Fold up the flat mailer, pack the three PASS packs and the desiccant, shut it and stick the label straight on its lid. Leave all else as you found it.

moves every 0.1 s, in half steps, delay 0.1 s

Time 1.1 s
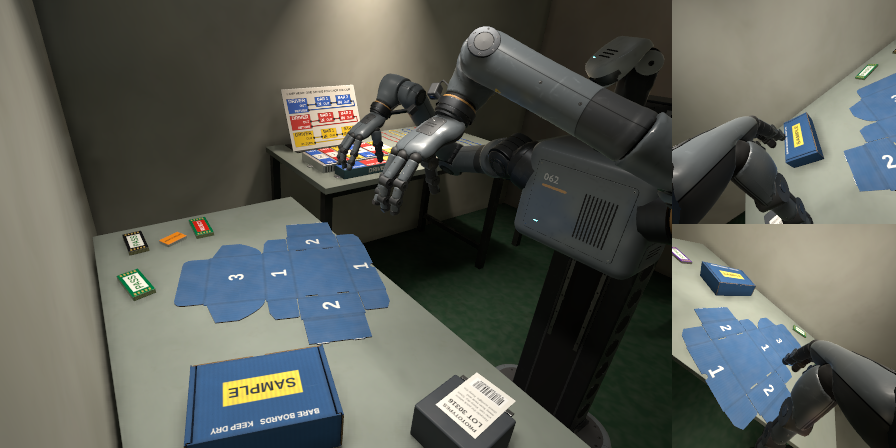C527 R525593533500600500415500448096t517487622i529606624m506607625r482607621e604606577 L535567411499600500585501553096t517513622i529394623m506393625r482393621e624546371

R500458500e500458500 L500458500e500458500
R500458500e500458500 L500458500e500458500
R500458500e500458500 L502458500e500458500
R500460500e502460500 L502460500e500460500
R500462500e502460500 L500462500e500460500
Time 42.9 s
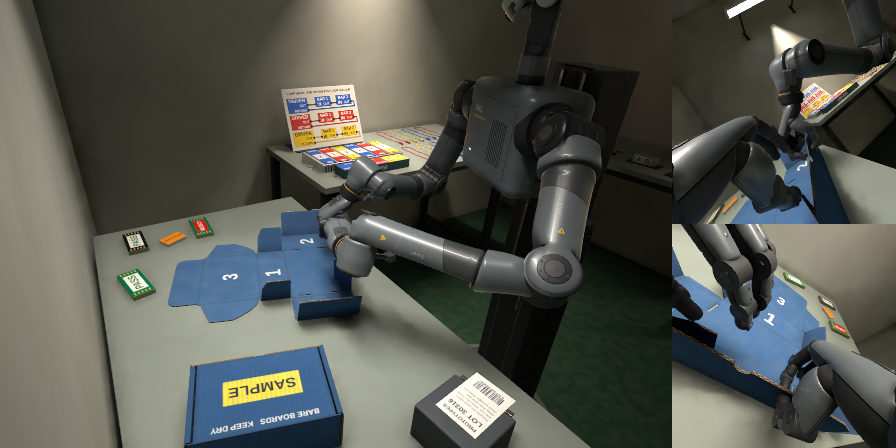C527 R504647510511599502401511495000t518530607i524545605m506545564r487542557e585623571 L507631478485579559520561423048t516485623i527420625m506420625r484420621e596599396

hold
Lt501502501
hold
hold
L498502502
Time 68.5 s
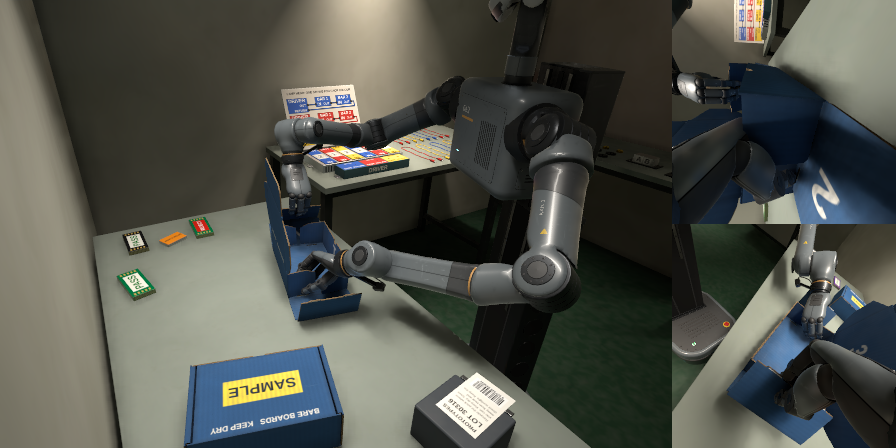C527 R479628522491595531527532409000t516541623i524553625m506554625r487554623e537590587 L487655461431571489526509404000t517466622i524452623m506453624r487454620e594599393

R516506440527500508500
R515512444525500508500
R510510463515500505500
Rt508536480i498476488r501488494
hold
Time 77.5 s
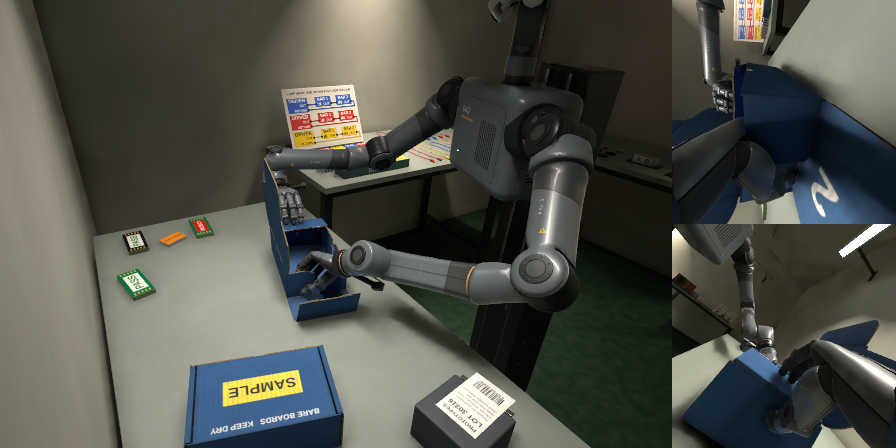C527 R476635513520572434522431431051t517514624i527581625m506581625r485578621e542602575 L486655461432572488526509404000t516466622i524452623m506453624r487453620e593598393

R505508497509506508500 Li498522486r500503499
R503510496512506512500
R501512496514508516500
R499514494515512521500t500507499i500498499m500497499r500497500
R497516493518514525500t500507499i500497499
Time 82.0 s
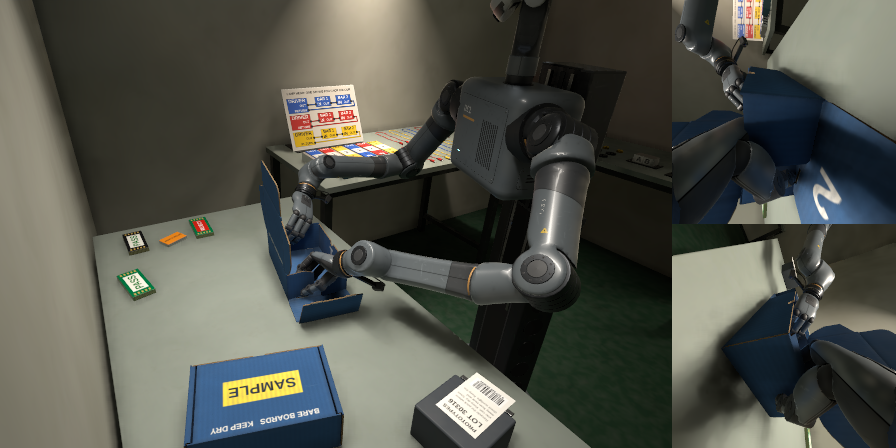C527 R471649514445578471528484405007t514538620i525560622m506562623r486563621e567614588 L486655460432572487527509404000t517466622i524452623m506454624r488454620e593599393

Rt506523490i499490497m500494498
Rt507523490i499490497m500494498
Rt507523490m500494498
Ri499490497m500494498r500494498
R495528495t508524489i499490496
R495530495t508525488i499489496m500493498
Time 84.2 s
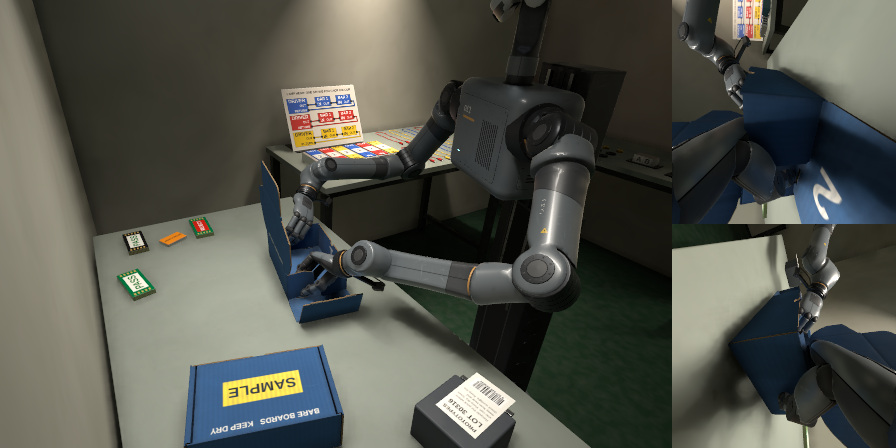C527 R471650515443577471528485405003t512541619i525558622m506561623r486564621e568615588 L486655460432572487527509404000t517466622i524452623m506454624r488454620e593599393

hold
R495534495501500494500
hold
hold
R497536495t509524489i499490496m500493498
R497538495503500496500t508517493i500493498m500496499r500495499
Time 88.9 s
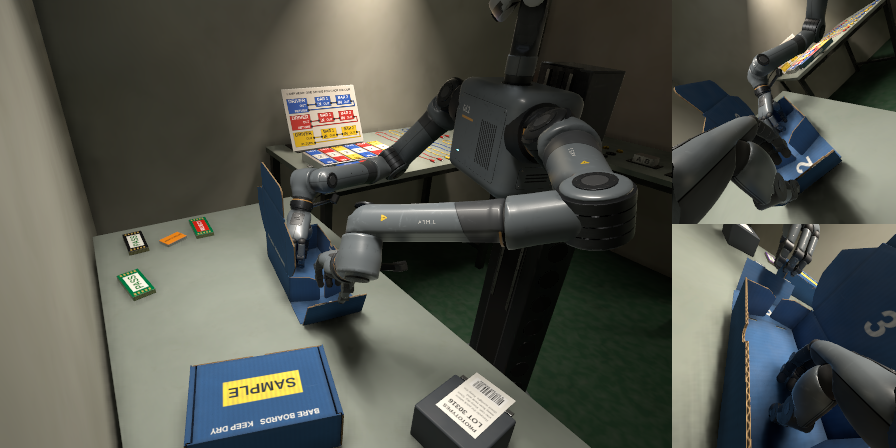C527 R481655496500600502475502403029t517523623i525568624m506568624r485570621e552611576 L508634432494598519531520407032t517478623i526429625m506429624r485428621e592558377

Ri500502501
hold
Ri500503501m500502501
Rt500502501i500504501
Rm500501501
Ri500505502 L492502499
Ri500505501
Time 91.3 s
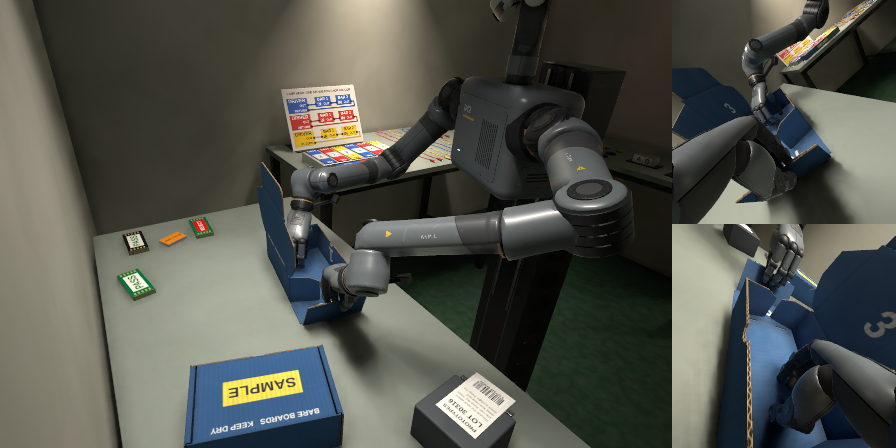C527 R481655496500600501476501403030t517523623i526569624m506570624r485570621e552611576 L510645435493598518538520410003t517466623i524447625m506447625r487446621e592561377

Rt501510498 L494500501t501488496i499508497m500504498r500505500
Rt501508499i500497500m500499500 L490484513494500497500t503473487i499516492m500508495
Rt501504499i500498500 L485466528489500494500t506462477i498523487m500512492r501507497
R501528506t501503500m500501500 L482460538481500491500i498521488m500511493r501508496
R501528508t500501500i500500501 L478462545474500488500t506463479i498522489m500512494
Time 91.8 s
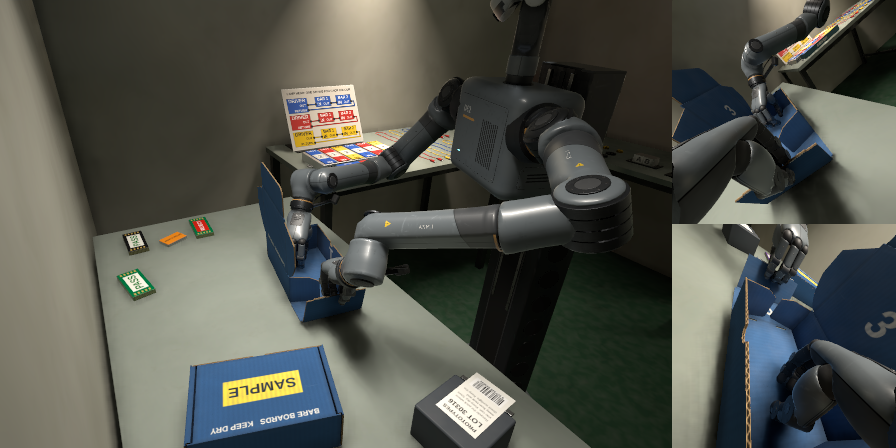C527 R481655496500600502475502403025t517527623i525568624m506567624r485570621e552611576 L509641437494599515538516409000t517463623i524450624m506449624r487449622e590558378

L478464549470500487500t506463480
Rt500500501i500501501m500501501 L475466551468500487500
Rt500499501 L475470553468500487500
L475476555469500489500
Rm500501500 L475484557471498489500e430486545
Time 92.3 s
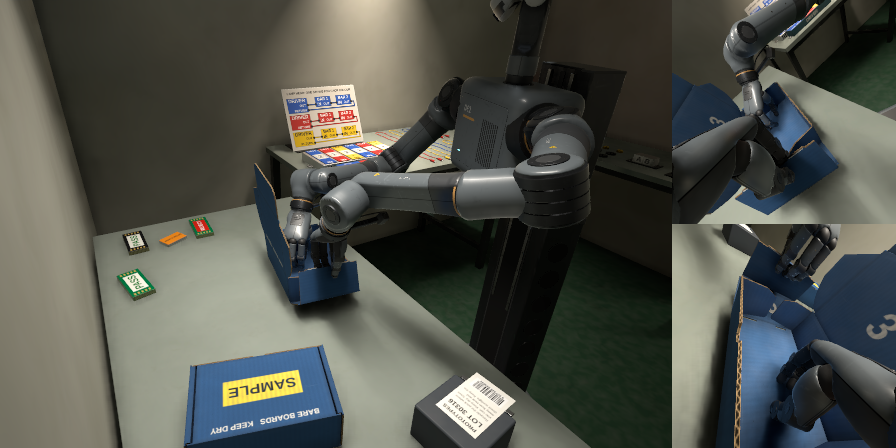C527 R481655496500600501475501403025t517527623i525567624m506569624r485570621e552611576 L504632449506599487537486408000t516463622i524450625m506450624r487449622e576553384

L474488559472498487500
Ri500502500 L474494559472500487500
L474502561471500489500
Rt500498500 L474510559473500490500
L475514555475500490500t507463480i498523488r501509495
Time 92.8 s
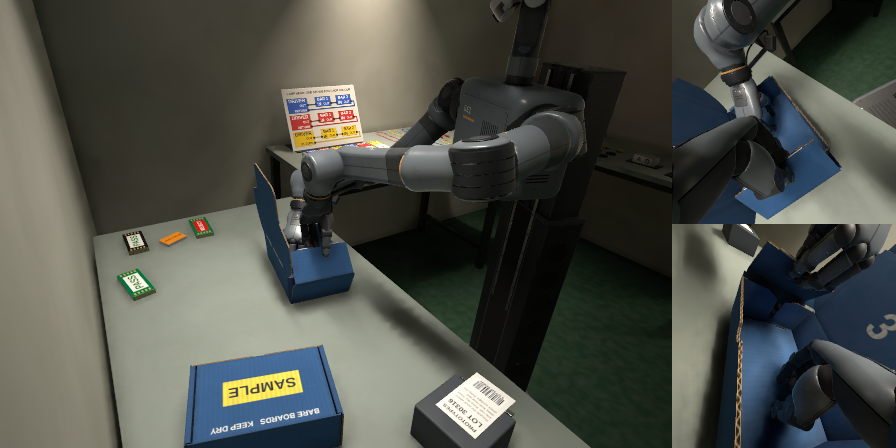C527 R481655496500600502475502403025t517527623i525568624m506570624r485570621e552611576 L498628463517590461534457416000t516463622i524450625m506450624r487449622e555551400

R501528506 L482514536485500493500
Rt500500501i500501501 L491510515
Rt500503500i500499500m500499500
Rt500504500i500498500
Rt500502500i500499500
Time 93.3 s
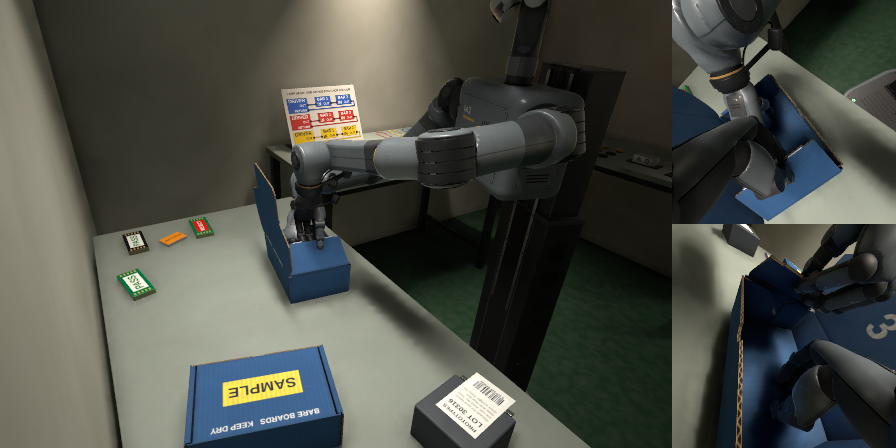C527 R481655496500600502475502403025t517527623i525568624m506570624r485570621e552611576 L495629470521584450532445422000t516463622i524450625m506450624r487449622e547552411

Rt500501500 L496506499t506469486i498518491m500509495r501507496
Rt500499500i500500501 L492486497515498505500t502488496i499507497m500504498r500503499
Rm500500501 L487460492529498511500t500501500i500499500m500499500r500499500
Ri500501501 L486450484536500514500t500501500i500499500r500499500
Rt500499501 L489452478538500514500t500501500i500498500m500498500r500498500
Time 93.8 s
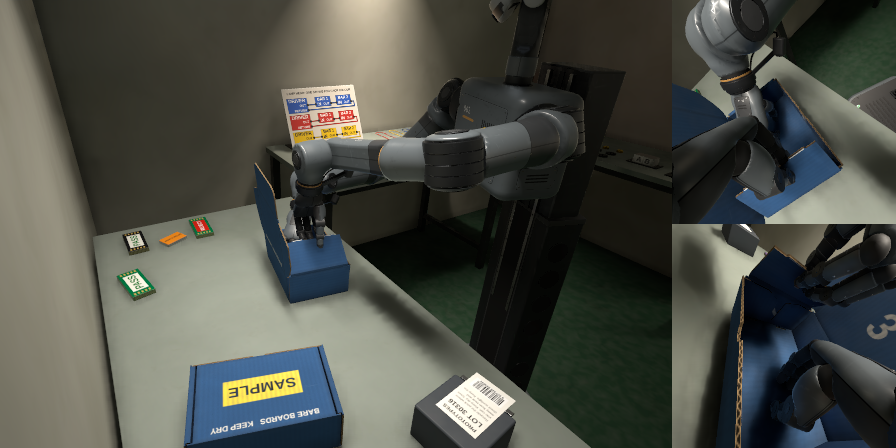C527 R480655496500600502475501403025t517526623i525567624m506568624r485570621e552611576 L494626469518589458534454418000t517465623i524449625m506449625r487448622e551551406

L502470462536500514500t500501500i500498500m500498500r500498500e562494431
L513486445534500514500t500505500i501490500m500491500r499492499
Rm500501500 L519494436534498514500t500511501i501484501m500486500r499486500
L519496432537498512500t500515500i502483500m500486499r499484500
Rt500498500 L519496432535500512500t500517500i502483500m500485500r498483500
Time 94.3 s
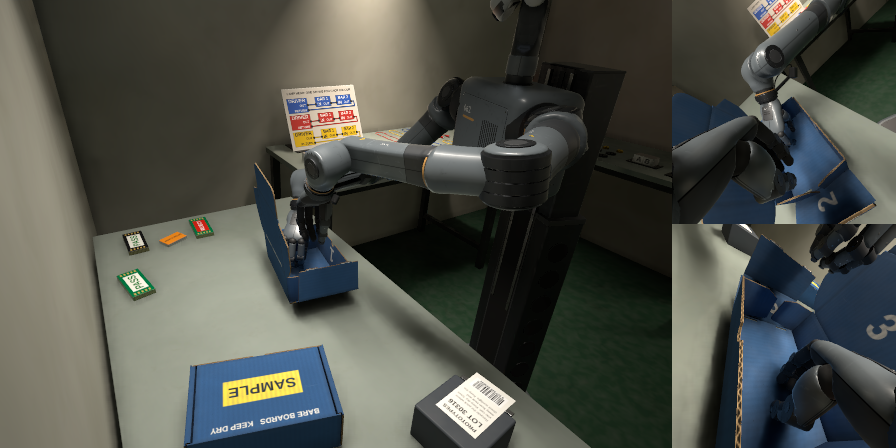C527 R480655496500600502475501403025t517527623i525567624m506569624r485570621e552611576 L496618459504599489538489408014t517470623i525440625m506440625r486439621e569550387

L521498433535500512500t500516500i502484499m500483500r498484499
L521498433535500512500t500510500i501489500
Rt500498501 L521498433535500512500t500503500
L519502436534500514500r500498500e560504481
L515508444534500514500
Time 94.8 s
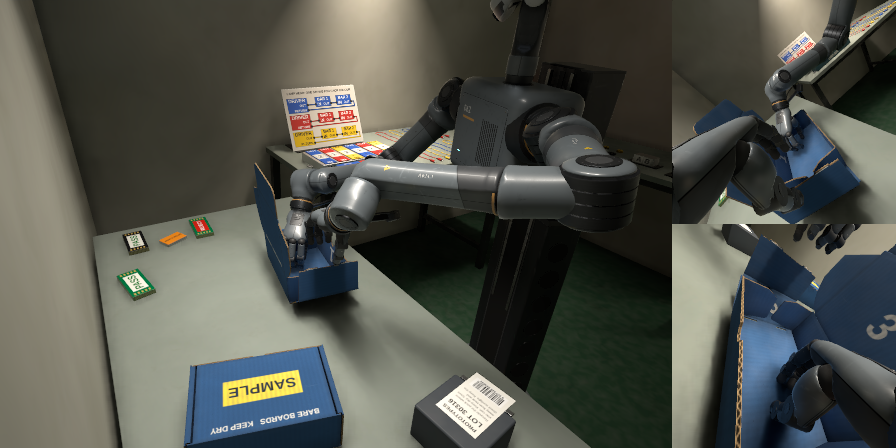C527 R480655496500600501475501403025t517526623i525567624m506569624r485570621e552611576 L503616442491597522538523410055t517490623i527418625m506418624r484418621e592552377

L512520453535500512500
L510534463535500512500e527558498
L504554478533500511500e521588506
L500572490531500511500e514610516
L492580513525500510500e505620529
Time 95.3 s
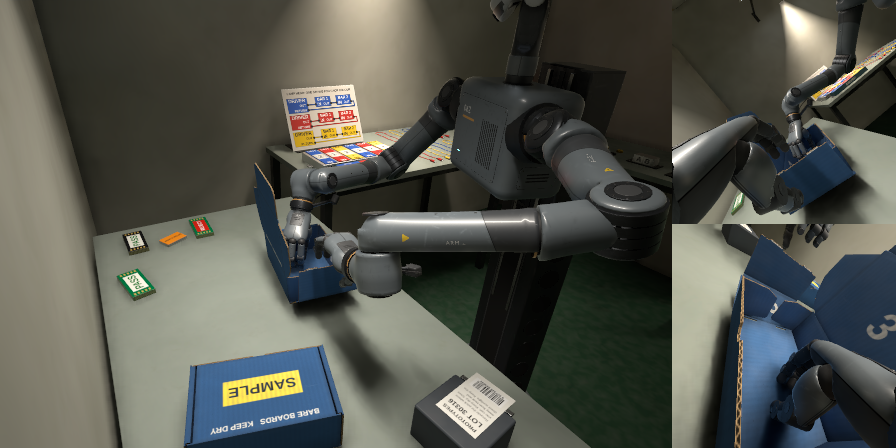C527 R480655496500600502475502403025t517527623i525567624m506569624r485570621e552611576 L507622432479584550533554423055t517489623i527418625m506418624r484417621e602564376

L482576536517500507500e497614540
L474556563512500504500e491600545
L467530580508500501500e483574544
L463514587504500501500
L464506585504500501500
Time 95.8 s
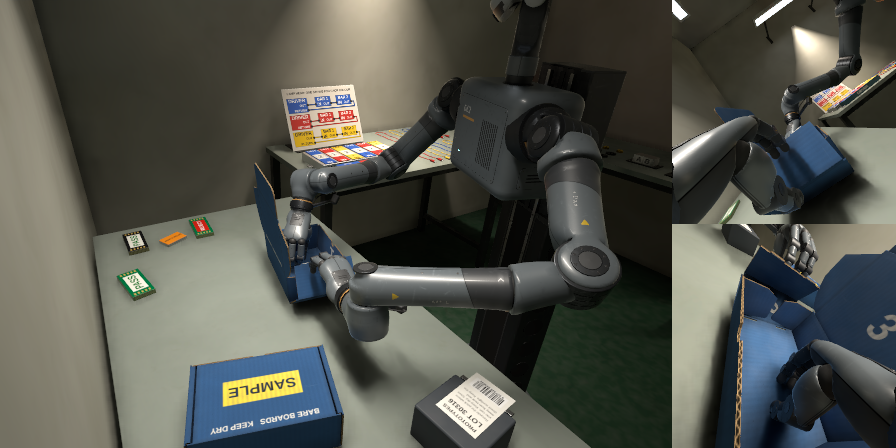C527 R480655496500600502475502403025t517527623i525567624m506569624r485570621e552611576 L502637444474573563529568433055t517489623i527418625m506418624r484417621e600591386

L468500572504498503500
L475496555504498503500
L485496532
L492500513
hold
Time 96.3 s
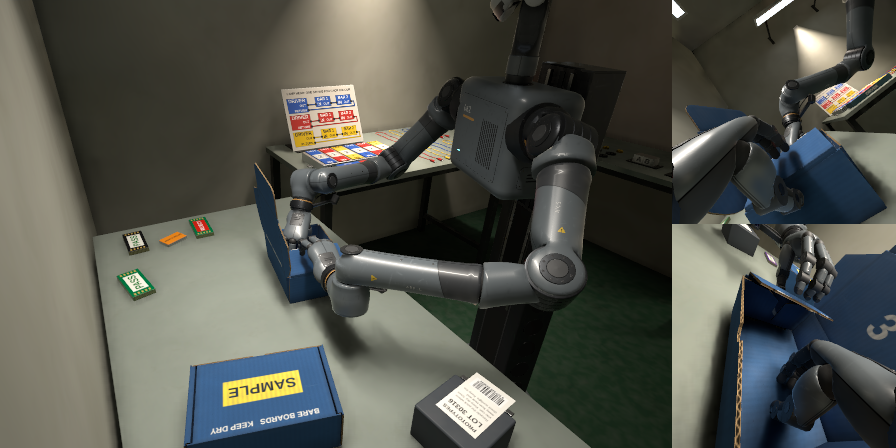C527 R480655496500600502475502403025t517527623i525567624m506569624r485570621e552611576 L496637460472570565528571435056t517490623i527418625m506418624r484417621e594597392

hold
Lt500498500
L496506501496498499500t500499500i500505500m500505500r500505500
L497512504484496501500i499510500m500510500r501511500e499476482
L497518504471492503500i499512500m500512500r501512500
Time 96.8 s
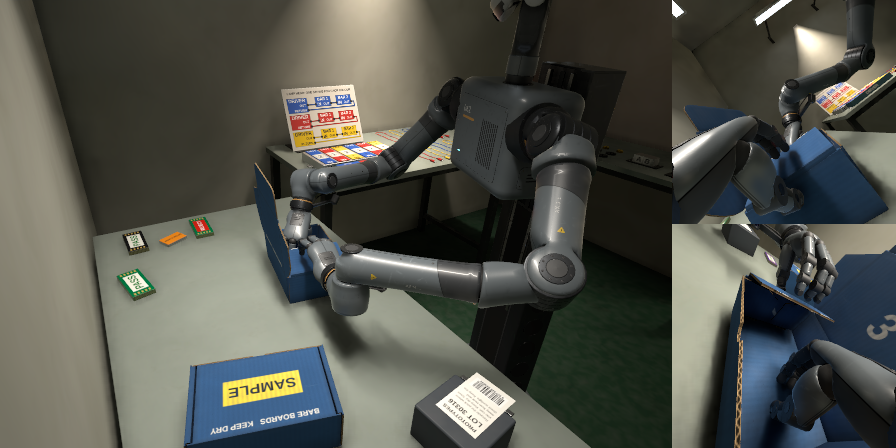C527 R480655496500600502475502403025t517527623i525567624m506569624r485570621e552611576 L496637460472571564528570435055t517490623i527419625m506419624r484419621e594597392

L493518503467488505500t501492500i500501500m500499500r500503500
L491518503466486507500t501491500
L489516502468488509500t500488499i500501499m500499499r500501500
L489514502474490508500t499494500i500505499r500504500
L490514500479492507500i500506499
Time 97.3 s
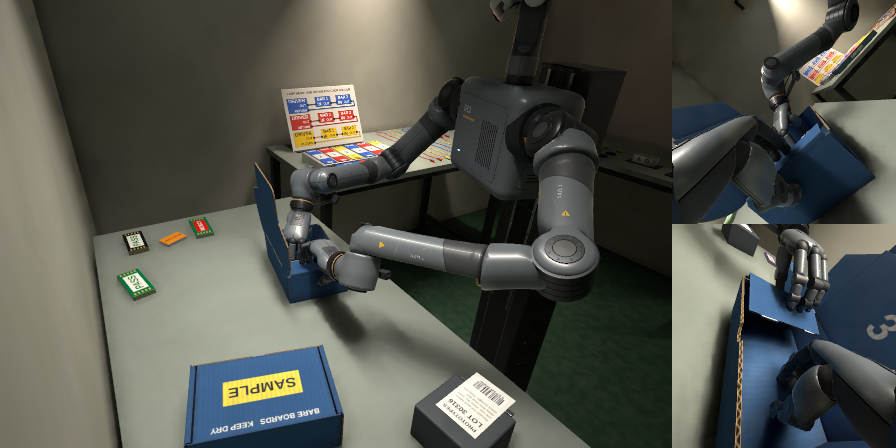C527 R480655496500600502475502403025t517527623i525567624m506569624r485570621e552611576 L495641460463584538532551420042t518482623i526424625m506423624r485427621e592584384

L490516498481494507500t499497499i500505499m500503500r500503500
L492514499483494505500t500496500i500504500r500502500e479464494
L494514499487496506500i500504500r500502500e496494499
L496512501489498506500m500502500r500502500e512522504
L494512501487496504500t500496499i500504499m500503500r500502500e519538507
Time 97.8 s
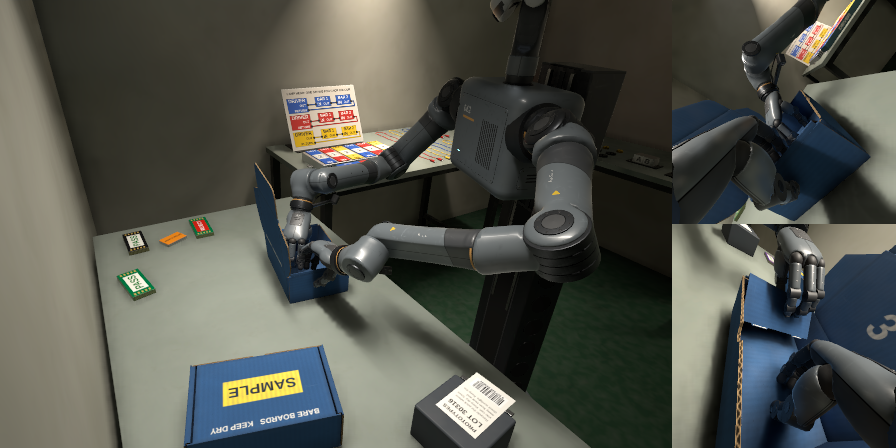C527 R480655496500600502475502403025t517527623i525567624m506569624r485570621e552611576 L493644460456587522534539414033t516478623i526430624m506428624r486432621e587575382

L492512501489496504500r500502500e520546511
L492514499491496505500t500496499i500504499m500502500r500502500e520544511
L492512497493496503500t501495499i500503500m500502500e515530509
L492508497t501494499i500503500e505514505
Lt501493499i500504500m500502500r500501500e502506502
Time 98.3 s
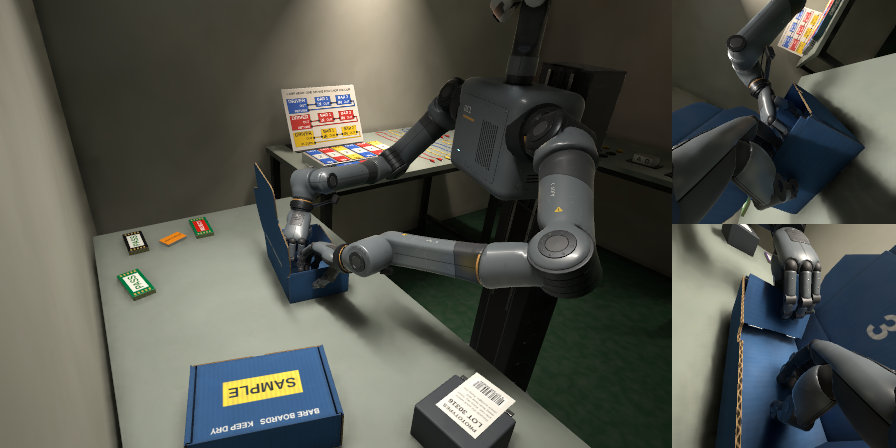C527 R480655496500600502475502403025t517527623i525567624m506569624r485570621e552611576 L493645460451586513535533412027t516476623i525433624m506431624r486435621e592584384

Lt501492499i500505499m500502500
Lt500491499i500506499m500502500r500502500
Lt500490499i500506499m500502500
Lt501489498i500506499m500503500r500502500
Lt501490498i500504499r500502500
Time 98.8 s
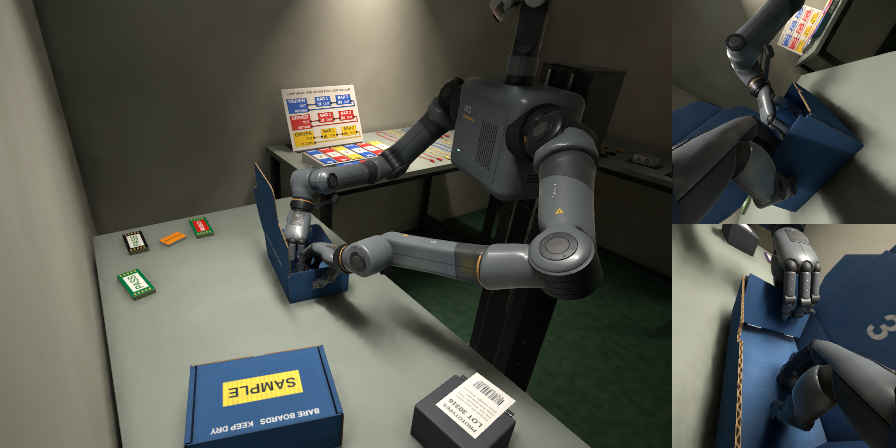C527 R480655496500600502475502403025t517527623i525567624m506569624r485570621e552611576 L493646459451587512536532412022t516474623i525436624m506434624r486437621e592584384

Lt500494499i500502500m500501500
Lt500493499i500504499
R503528509 L492508501496500501500t501484496i499509497m500503499
L490512500491498505500
L490514498489498506500t502481495i499511497m500505499r500502500
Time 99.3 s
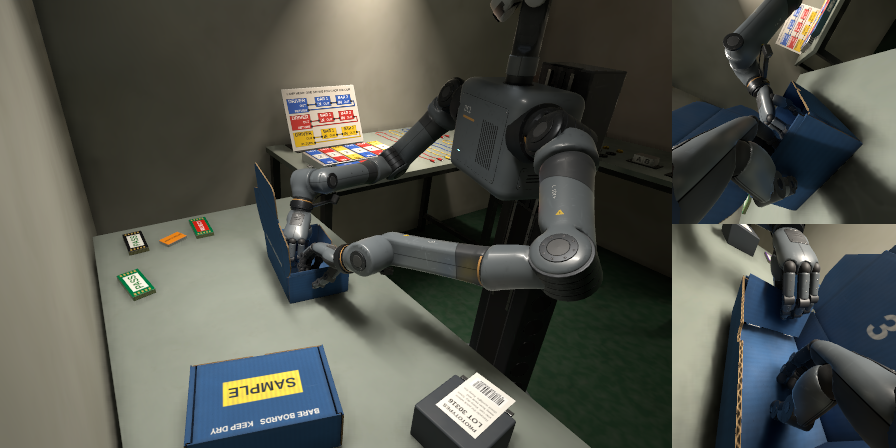C527 R480655496500600502475502403025t517527623i525567624m506570624r485570621e552611576 L493646459450586510535531412018t516472623i525437624m506437624r486439621e593585384

L488516498489498506500t502481495i499511497
L486520498489496506500t502481494i499512496m500505498
L485526495487496506500t502480494r500504498
L485530493485496508500t503479493i499510497
L483534491484496510500t503479493i499510497
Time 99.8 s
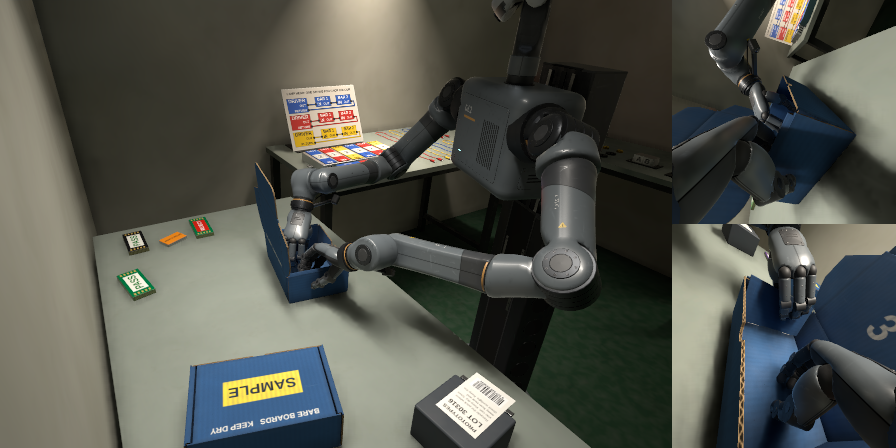C527 R481655496499600502475501403025t516527623i525568624m506570624r485570621e552611576 L492647458444583500535524409013t516469622i525439623m506439623r486440621e597593388

L483538491485496508500t504478493i499510497
L486542490487496508500
L487538490491496505500t504478492i499511496r500502500
L489532490
L489528492499498496500t505478492m500504499r500503499
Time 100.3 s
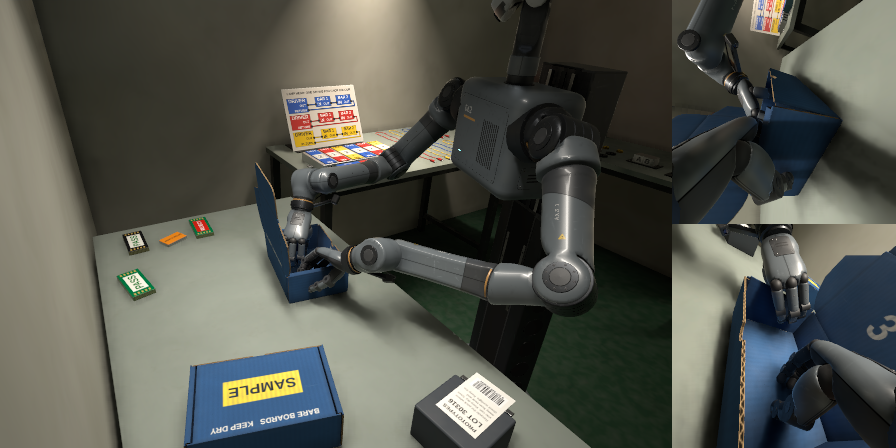C527 R481655496499600501475501403025t516528623i525568624m506570624r485570621e552611576 L492650457437577490535517408008t514465621i525442622m506440622r486439621e601601393

R501528504 L489526492t506478492i499511497r500504499
Lt506478491i499511496
L489528494t506477490m500505498
L489530494i499512495r500505498
L489532494t506476490
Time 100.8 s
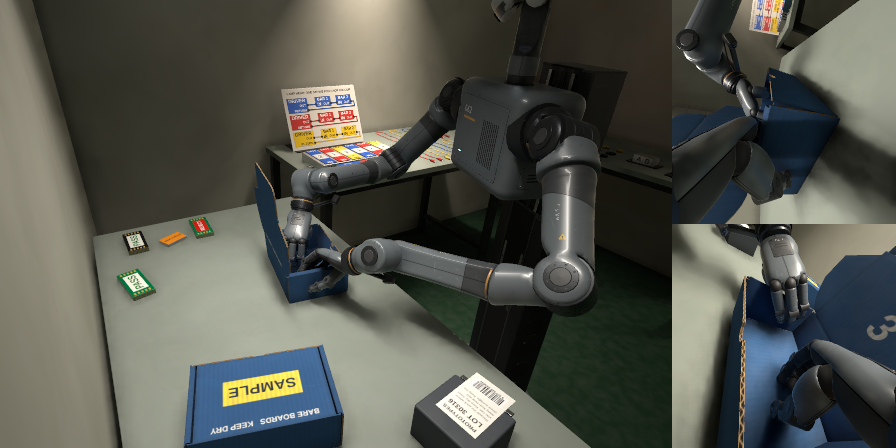C527 R481655496499600502475501403025t516527623i525568624m506570624r485570621e552611576 L492650457437577490535517408005t514463620i524443622m506440622r486439621e601601393

L488532496499498496500i499512495
Lt507476489m500505498
Lt507475489i499513495
R501528506 L488530496501498496500t508474488m500505498
Li499513494
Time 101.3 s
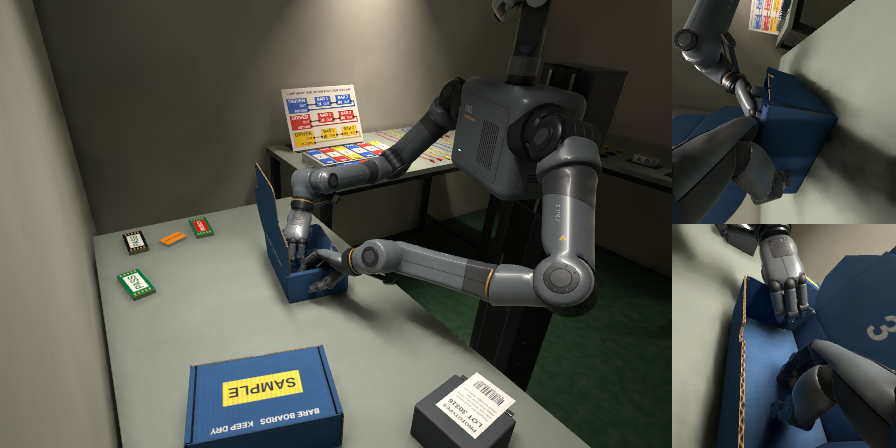C527 R481655496499600502475501403025t516527623i525568624m506570624r485570621e552611576 L492651457437577489536517408003t513462620i524444622m506441622r486439621e602602393

Lt508473487i499513494m500506498
Lt508474488m500505498
L488534498499498496500t507481493i499508497m500503499r500504499
L488538498t506488496i500504498m500501500r500503499
L488544496498498498500t505493499i500501500m500499501r500502500
L490544496t505495499i500500501
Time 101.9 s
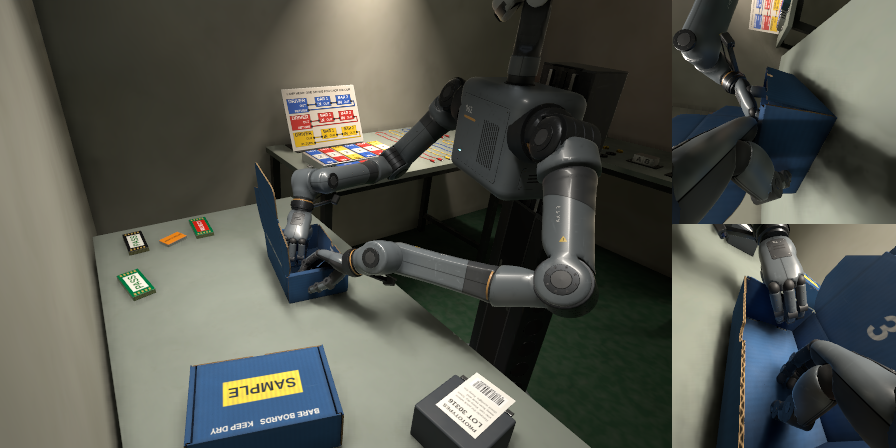C527 R481655496499600502475501403025t516527623i525568624m506570624r485570621e552611576 L492652457436576489536517408004t513463620i524444622m506441622r486439621e602603394

L492546497498498500500t504496500i500498501m500498501r500501500
R501528504 L493550493t504496499
L495550491t504496499i500498500m500498500r500501500
L493550491t504496499i500498500
L494550489m500499500
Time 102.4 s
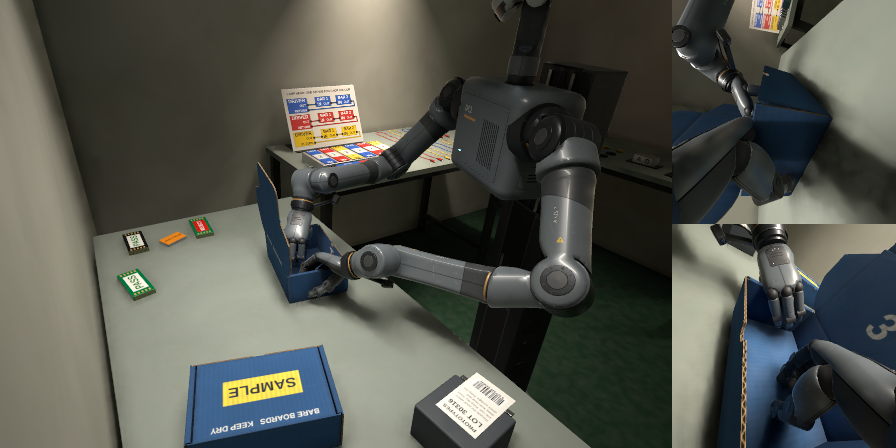C527 R481655496499600501475501403025t516528623i525568624m506570624r485570621e552611576 L491653458437577490536518409011t514468622i525442623m506439623r486441621e602604395

L494550489t503496500i500498501
L494550489
hold
L494550487t503493499i500502500m500501501
L494550487493498507500
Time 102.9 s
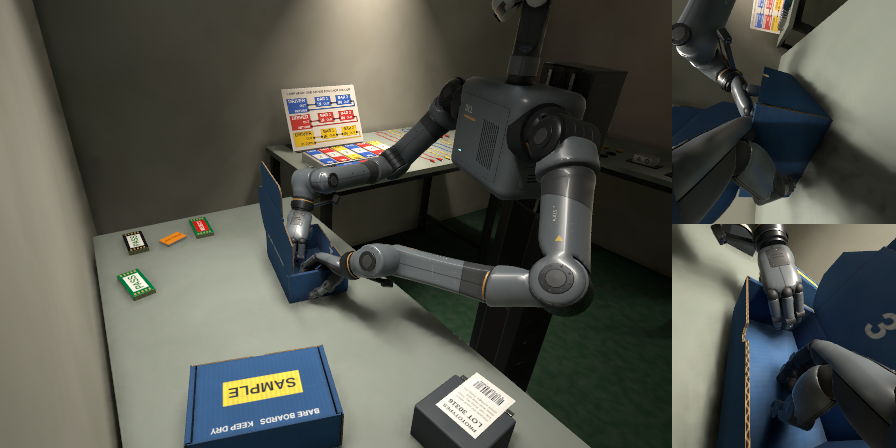C527 R481655496499600501475501403025t516528623i525568624m506570624r485570621e552611576 L491654458438578491536518409015t515470623i525440624m506438623r486441621e601603395

Lm500501500
hold
hold
Lt502494499
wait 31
L494530487495500505500
Rt500494501i500504501m500503501r500503500 L494512487496500501500t502496499i500498500m500498500r500498500
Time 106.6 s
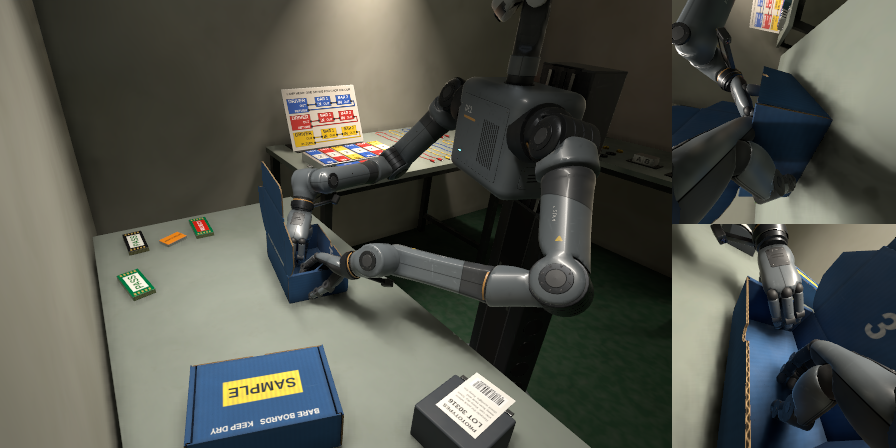C527 R481655496499600501475501403025t516528623i525568624m506570624r485570621e552611576 L491654458438578490537517409012t515469623i525442624m506439624r486441621e601603395

Rt500487501i501511501m500509501r499509500 L491500490498500502500t502503500i501493501m500495501r499494500
Rt500482501i502516501m500513501r499513500 L491488490500500500500t501507501i501489501m500492501r499490500
Rt500481501i502518501m500514501r499511500 L493472495502502488500t500508501i501491501m500493501r499491500
R501522504t500481500i502519500m500514500 L496462499504504476500
R500490502502498498500t500483500i502518500m500512500 L498456500507504469500m500498500
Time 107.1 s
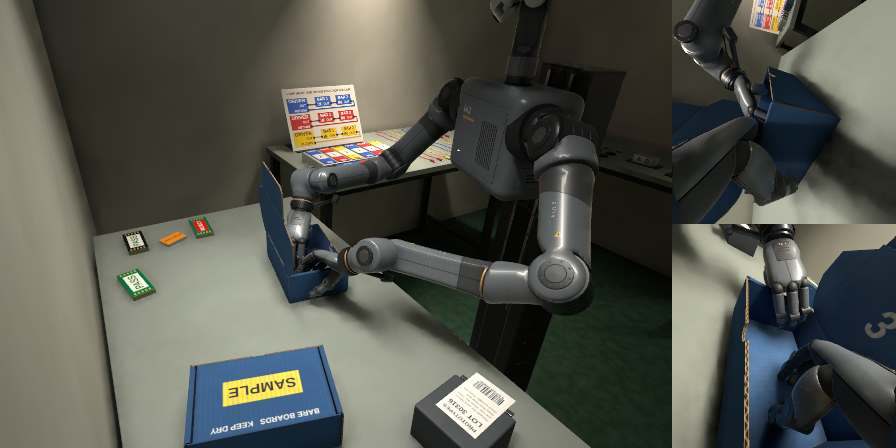C527 R481655497500600502475502403041t517518623i526574624m506578624r484582621e552611576 L491650457443582491537515408026t517474624i525432625m506432625r486432621e598597391

R497452495502494498500t500488499i502517500m500511500r500501500 L502452500507504467500
R491416492502492500500t500499500i500504500m500503500 L508446501507504467500
R496406501500494500500t500505500i500496500m500497500 L515442507508504465500
R496416524500494500500i499494500 L517442509506504464500
R490432547500494500500m500497500 L515444509505502466500
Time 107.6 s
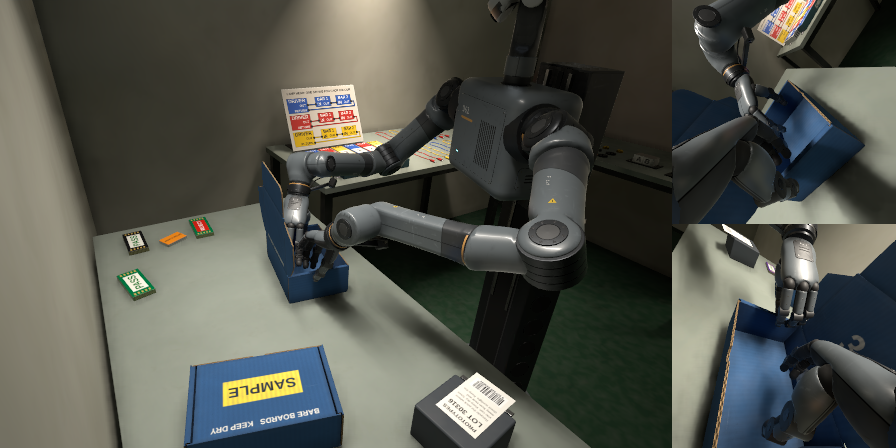C527 R480640496500600502480502402068t517505623i527589624m506589624r484585621e548607577 L494637457470595498538510408030t516476624i526430625m506430625r485430621e585578384

R487452567500494500500m500498500 L517462495504490474500
R488466583 L521478481501478482500
R492474588500498498500 L525488474501472484500
R493476582500496498500 L525488472500472486500
R494486552 L525490472500474486500
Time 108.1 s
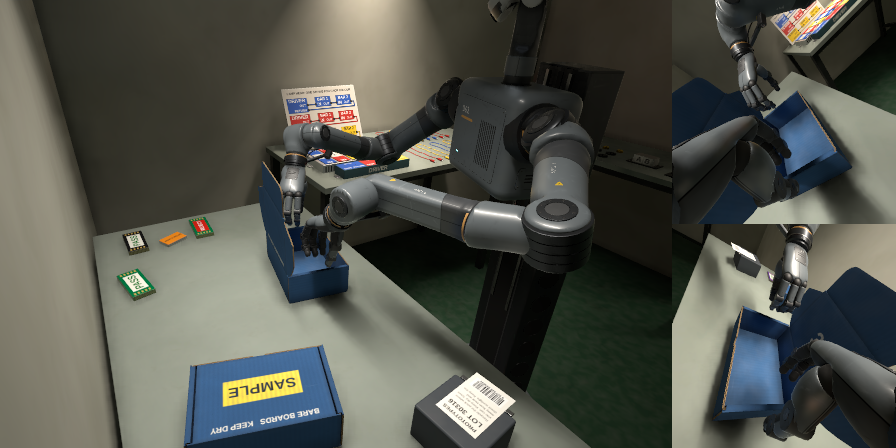C527 R477627514500600502484502401061t517508623i527586624m506585624r484585621e548602588 L500628455492600500551504414030t516476624i526430625m506430625r485430621e585570381

L521492473500476488500
R498502500502500500500 L513494482499484492500
L505498493499492496500
L502500498
hold
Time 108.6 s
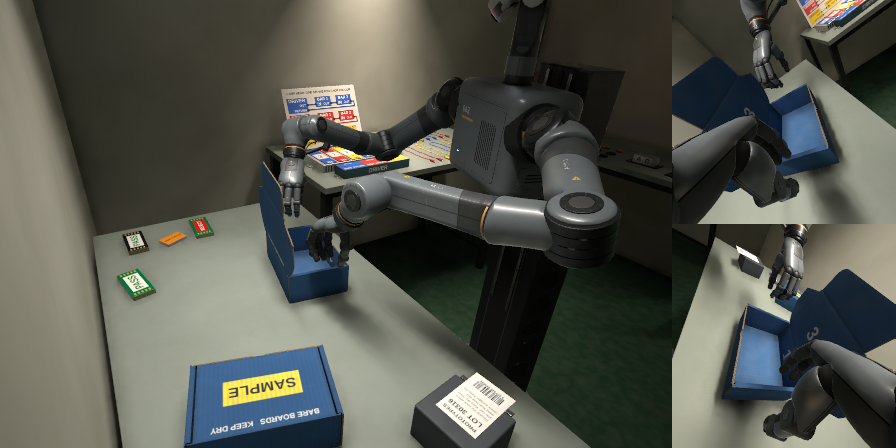C527 R476625521500600503485503401061t517508623i527585624m506585624r484585621e548600591 L505625450501600499566499424030t516476624i526430625m506430625r485430621e590566379

L500502500
hold
hold
hold
L502500500
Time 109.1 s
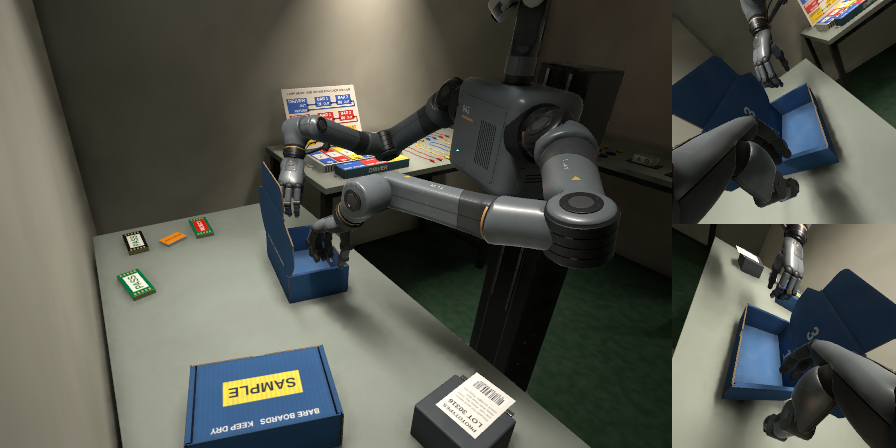C527 R476625521500600503485503401061t517508623i527585624m506585624r484585621e548600591 L505625450501600499566499424030t516476624i526430625m506430625r485430621e590566379

L504500501
R502500502
L502500500
hold
hold
R492500527500524500500 L519502459500486500500t500503500i500496500m500497500r500497500
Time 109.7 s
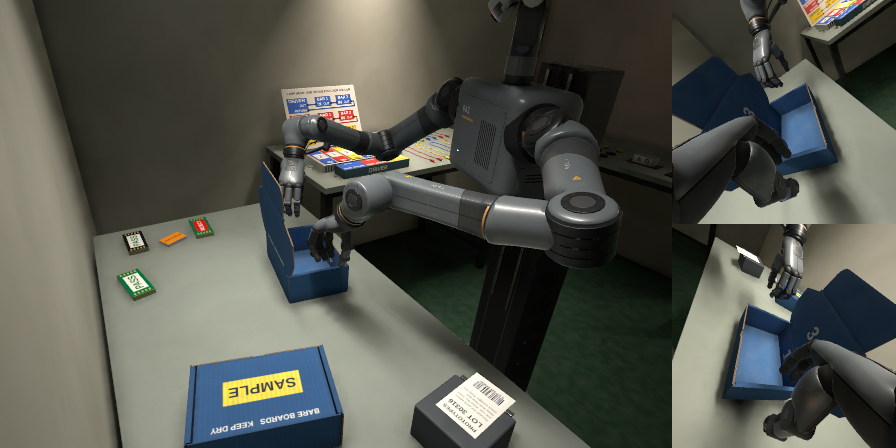C527 R476625521500600503485503401061t517508623i527585624m506585624r484585621e548600591 L505625450501600499566499424030t516476624i526430625m506430625r485430621e591566379

R483500554500548500500 L538506417500474500500t500509500i501491500m500491500r499491500
R484498562500554502500 L549504401500468500500t500514500i501486500m500486500r499486500
R484498562500554502500e540514519 L546504402500468502500t500517500i502484500m500484500r499484500
R482500562500556500500 L537506401500468502500t500514500i501487500m500487500r499487500
R480502562500556500500 L529504397500468500500
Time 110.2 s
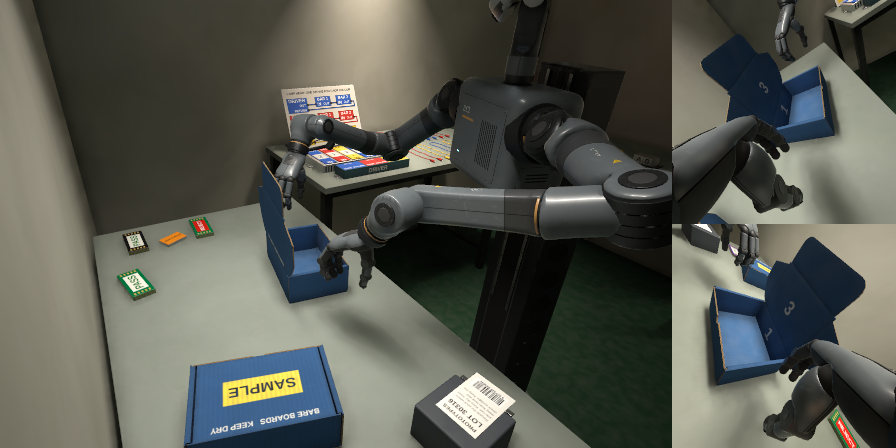C527 R472625534500600502449502414061t517508623i527585624m506585624r484585621e556602596 L515626431500600499580499441058t516490624i527416625m506416625r484415621e608554374

R479500564500554500500 L519502394500468498500
R481498564500554502500 L512502392500468500500
R482498562500554502500 L506502391500468500500
R483500556500550500500 L503500393498468500500
R488502535502532500500 L503500393498468500500
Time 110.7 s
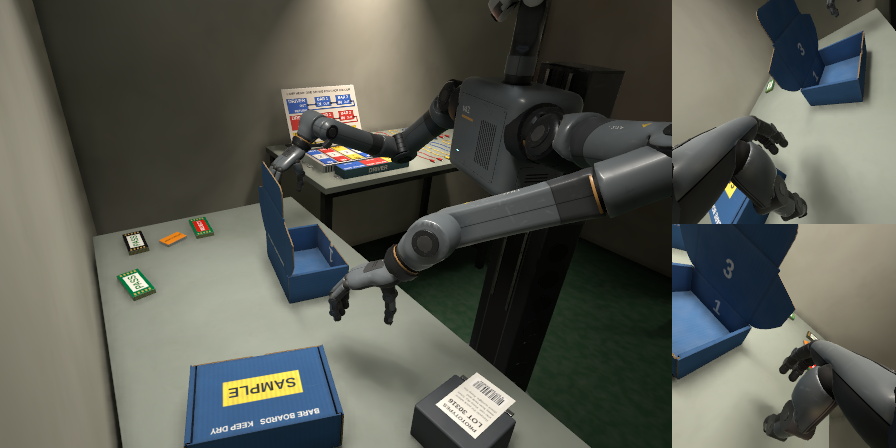C527 R467624551501600501413501451061t517508623i527585624m506585624r484585621e564605599 L520627402500600499595499467074t516499624i528409625m506408625r483408621e619537377

R496502513 L504500391500468500500
L503500393500468500500
L506500391498466500500
L505502393498468500500
L503500393498468500500
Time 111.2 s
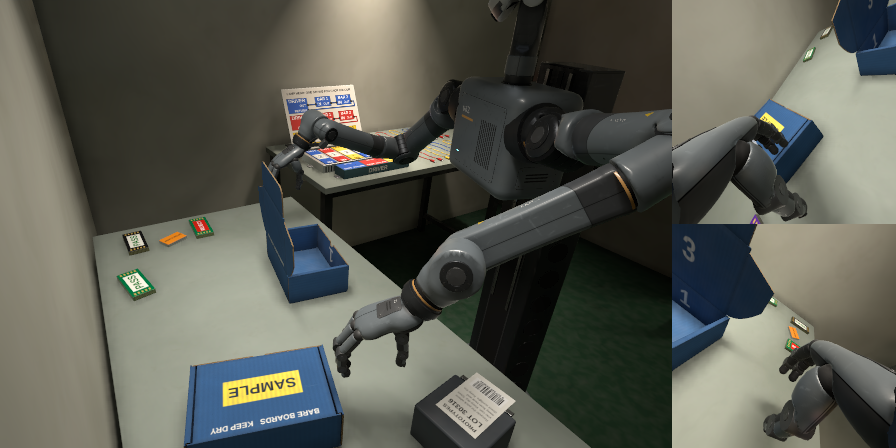C527 R465625556501600502407501464061t517508623i527585624m506585624r484585621e565606599 L521627373501600499600499498074t516499624i528409625m506408625r483408621e621532378

L503500393498468502500
L505500393500468502500
L506500391500468500500
L503502395498470500500
L503514409498472500500
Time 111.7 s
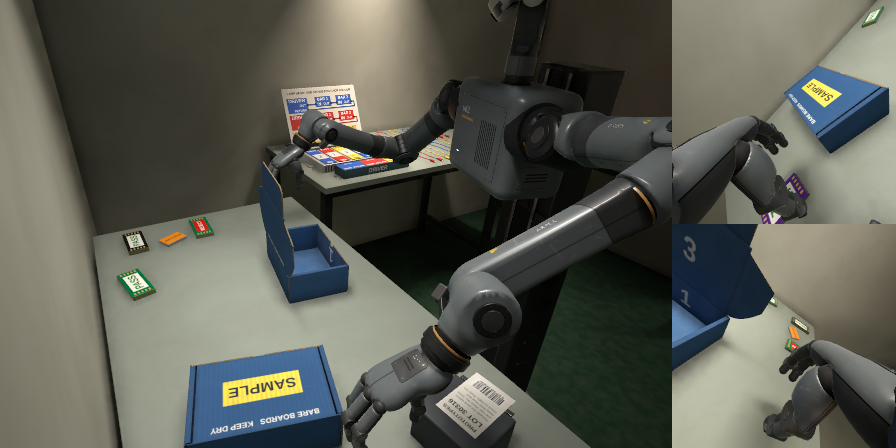C527 R465625555501600502407501464061t517508623i527585624m506585624r484585621e565606599 L523627343501600499596499528074t516499624i528409625m506408625r483408621e620537377

L502526425498478500500
L501522456498486500500
L501512480
L501502494
hold
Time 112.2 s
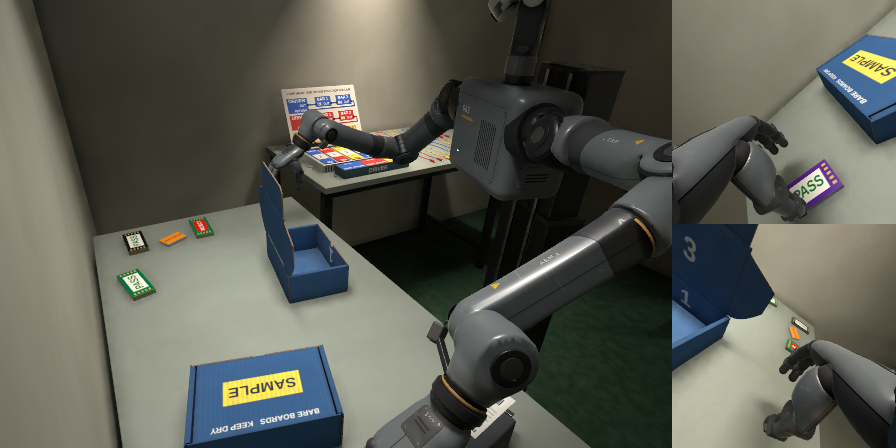C527 R465625555501600502407501464061t517508623i527585624m506585624r484585621e565606599 L524632327501600499590500544074t516499624i528409625m506408625r483408621e617545375

hold
hold
L500528498
L500556498
L500568498
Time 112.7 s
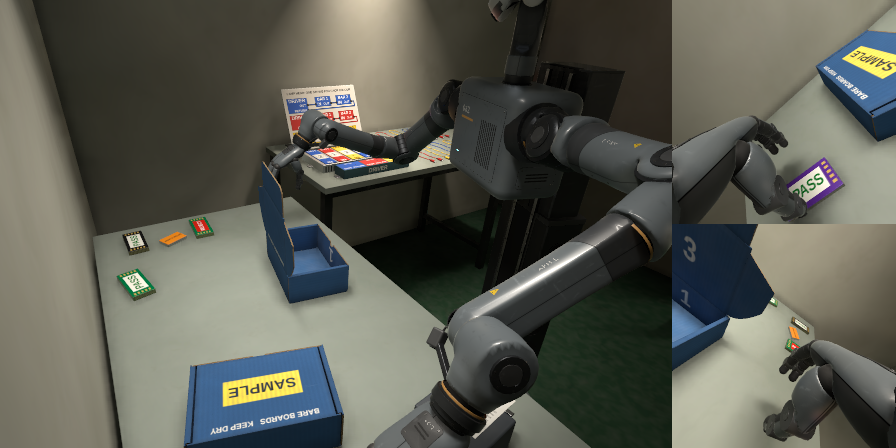C527 R465625556501600502407501464061t517508623i527585624m506585624r484585621e565605599 L524635326501600498590500544074t516499624i528409625m506408625r483408621e617547375

L501566494
L501566496
L498560498e482542501
L500550498e484534501
L500534500e493524503
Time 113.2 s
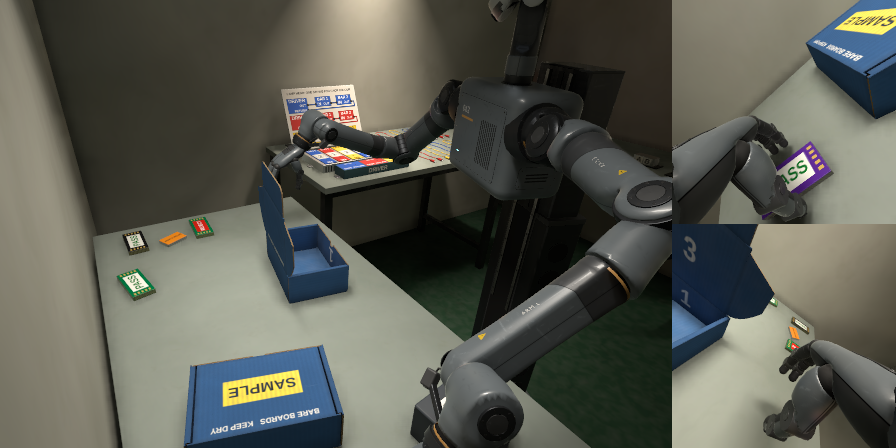C527 R465625555501600502407501464061t517508623i527585624m506585624r484585621e565606599 L524653326501600499590500544074t516499624i528409625m506408625r483408621e613559374

L500518500e494512501
Le496506499
hold
hold
hold
hold
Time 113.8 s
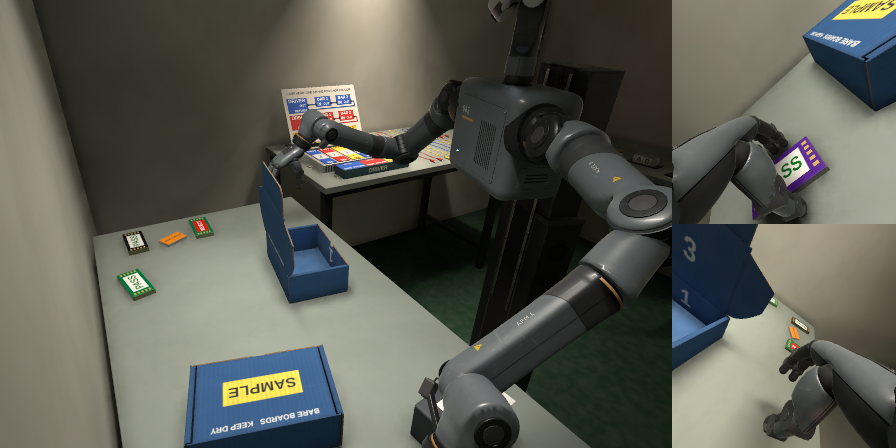C527 R465625555501600502407501464061t517508623i527585624m506585624r484585621e565606599 L524656325501600498590500544074t516499624i528409625m506408625r483408621e612563375

hold
L500498500
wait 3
Lt500496500i500505500m500505500r501506500
Lt500491500i499510500m500511500r501511500
Lt500490500i499511500m500512500r501512500
Lt500491500i499511500m500512500r501512500
Lt500501500i500505500m500505500r500505500
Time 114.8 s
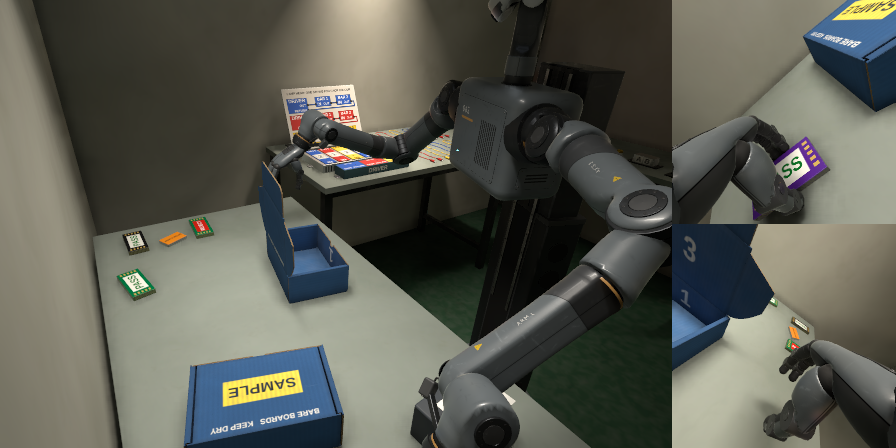C527 R465625555501600502407501464061t517508623i527585624m506585624r484585621e565606599 L524656325501600498590500544054t516490624i527419625m506419625r484420621e612562375

Li500500499m500501500r500501500
Lt501494499i500502499m500501499
Lt501486499i500506499m500502499r500502500
Lt501484499i499508500m500504499
Lm500505499
